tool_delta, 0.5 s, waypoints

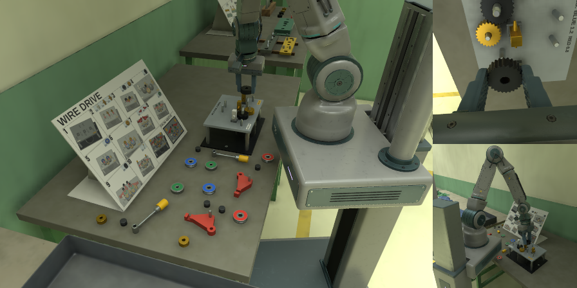R 97 506 1032, 6 98 19, -95 0 30, 38. Base. Camera 677, -1 58 81, 100 1 0

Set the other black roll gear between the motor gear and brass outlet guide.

R495497516500499500462 B500500500
